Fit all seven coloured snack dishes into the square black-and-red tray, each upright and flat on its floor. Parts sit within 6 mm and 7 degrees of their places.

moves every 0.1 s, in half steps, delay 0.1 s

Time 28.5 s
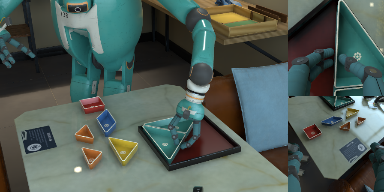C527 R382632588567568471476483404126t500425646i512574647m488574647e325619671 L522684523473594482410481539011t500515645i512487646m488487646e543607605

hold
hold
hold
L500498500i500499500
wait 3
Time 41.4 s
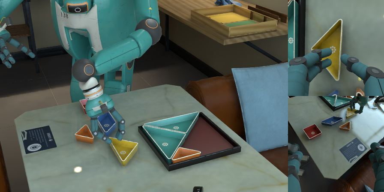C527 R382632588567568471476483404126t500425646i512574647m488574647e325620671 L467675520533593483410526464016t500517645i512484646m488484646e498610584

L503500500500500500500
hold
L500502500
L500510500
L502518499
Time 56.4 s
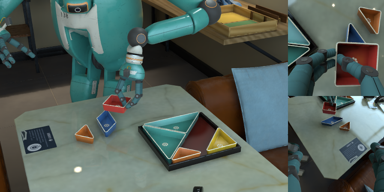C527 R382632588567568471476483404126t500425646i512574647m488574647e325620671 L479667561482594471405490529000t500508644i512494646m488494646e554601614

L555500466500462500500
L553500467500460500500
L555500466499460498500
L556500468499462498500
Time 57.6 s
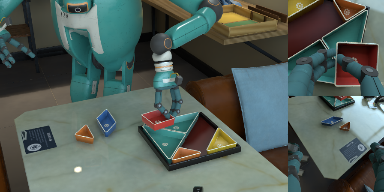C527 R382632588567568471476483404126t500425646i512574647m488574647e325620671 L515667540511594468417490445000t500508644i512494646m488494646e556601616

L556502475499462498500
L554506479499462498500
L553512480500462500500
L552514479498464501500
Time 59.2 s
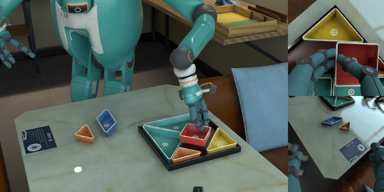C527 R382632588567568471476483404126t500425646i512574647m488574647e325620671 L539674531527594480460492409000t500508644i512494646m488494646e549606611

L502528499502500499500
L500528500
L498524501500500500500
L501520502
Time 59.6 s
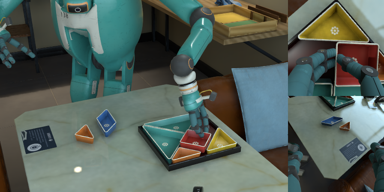C527 R382632588567568471476483404126t500425646i512574647m488574647e325620671 L539680530527594481460493409000t500508644i512494646m488494646e547608610

L500514500
L500510500t500479488i500517491m500519490
Lt500492496i500506497m500507497
Lt500501500i500499500m500499500
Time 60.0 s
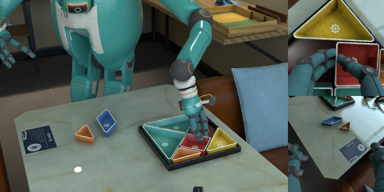C527 R382632588567568471476483404126t500425646i512574647m488574647e325620671 L539683530527594481460493409000t500508644i512494646m488494646e546609610

Lt500502500i500498500m500498500
Lt500503500i500497500m500497500
Lt500503500i500496500m500496500
Lt500507500i500493500m500492500
Lt500505500
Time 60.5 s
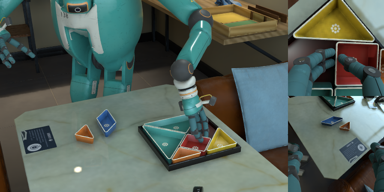C527 R382632588567568471476483404126t500425646i512574647m488574647e325620671 L539683530527594481460493409006t500513645i512489646m488490646e546609610

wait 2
Li500499500
hold
L500498500
hold
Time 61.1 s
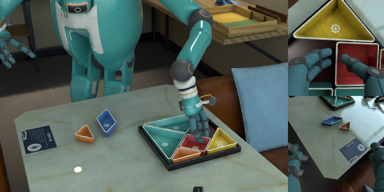C527 R382632588567568471476483404126t500425646i512574647m488574647e325620671 L539683530527594481460493409016t500517645i512484646m488484646e546609610

hold
hold
L500486500
L500472500
L496454501
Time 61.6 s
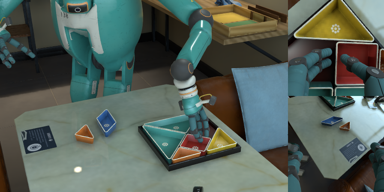C527 R382632588567568471476483404126t500425646i512574647m488574647e325620671 L539682530527594481460493409016t500517645i512484646m488484646e547609610

L488444501501502502500e513482500
L472442503501506502500
L455450507504512502500
L432464509506516501500
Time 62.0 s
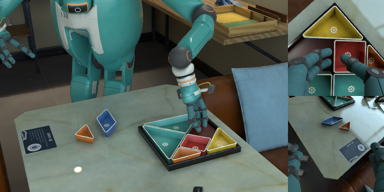C527 R382632588567568471476483404126t500425646i512574647m488574647e325620671 L536671531526594481458493409016t500517645i512484646m488484646e550605611

L414482512507520502500
L402496516505522504500
L396500516505524504500
L394500515508526504500
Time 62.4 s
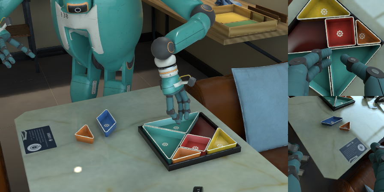C527 R382632588567568471476483404126t500425646i512574647m488574647e325620671 L519666534522596481446496416016t500517645i512484646m488484646e547605607

L394500515508526504500e457524477
L393500518505526504500e456526478
L393500518504526505500e452522476
L393502518504526505500e451520475
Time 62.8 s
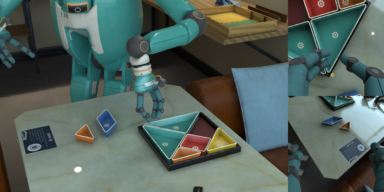C527 R382632587567568471476482404126t500425646i512574647m488574647e325619671 L496666537516597481431498428016t500517645i512484646m488484646e538609602

L394500515504524505500e445518474
L395508517505524504500e441520475
L395510517502526503500e437520477
L398520517502526503500
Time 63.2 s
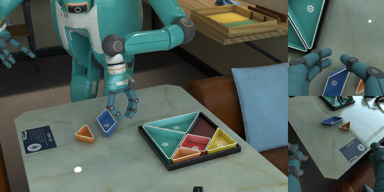C527 R382632588567568471476483404126t500425646i512574647m488574647e325620671 L470667542510598482417498444016t500517645i512484646m488484646e523615596

L401526515502524503500
L415530514502520503500
L431530512501516504500
L453524508500512503500
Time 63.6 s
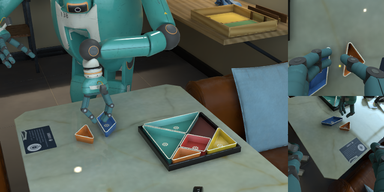C527 R382632588567568471476483404126t500425646i512574647m488574647e325620671 L452672545505598482410497457016t500517645i512484646m488484646e513618593

L472516503501508502500
L488508501
hold
hold
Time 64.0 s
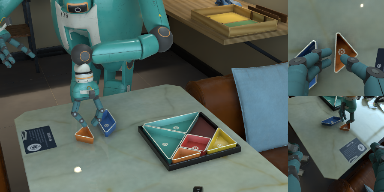C527 R382632588567568471476483404126t500425646i512574647m488574647e325620671 L445676546503598483407496463016t500517645i512484646m488484646e508619593

hold
L503510500498500501500
L503520500
L503528500
L502530499
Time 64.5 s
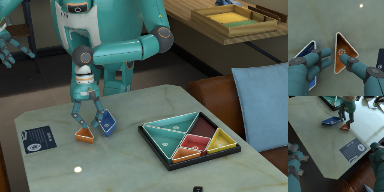C527 R382632588567568471476483404126t500425646i512574647m488574647e325620671 L445678546502598482407495463016t500517645i512484646m488484646e508620594

L502528499
L500522500t500497500i500503500m500503500
L500514500i500504500m500504500
L500506500t500496500m500504500
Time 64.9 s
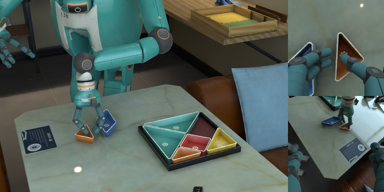C527 R382632588567568471476483404126t500425646i512574647m488574647e325620671 L445683546502598482407495463015t500516645i512485646m488484646e508621595

L500502500t500496500i500504500m500504500
Li500504500m500504500
Lt500497500i500504500m500504500
Lt500496500i500504500m500504500
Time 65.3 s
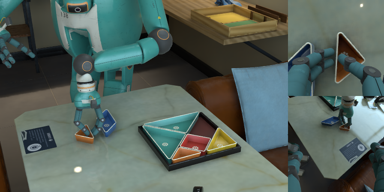C527 R382632588567568471476483404126t500425646i512574647m488574647e325620671 L445684546502598482407495463005t500512645i512489646m488489646e508622595

Li500504500m500504500
Lt500501500i500505500m500505500
L500498500t500490495i500508496m500508496
L500488500t500478488i500516491m500516491
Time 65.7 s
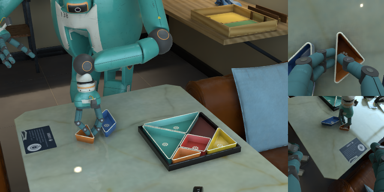C527 R382632588567568471476483404126t500425646i512574647m488574647e325620671 L445684546502598482407495463001t500510645i512492647m488493647e508622595

L500472500t500470480i500521487m500521487e503498498
L502454499t500471481
L507442500t500472482i500521488m500522488
L520438497i500522488
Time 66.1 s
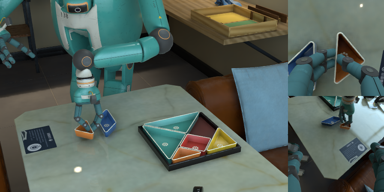C527 R382632588567568471476483404126t500425646i512574647m488574647e325620671 L445679546502598482407495463000t500508644i512494646m488494646e509621594

L539448498
L563468497
L583484497
L598494496
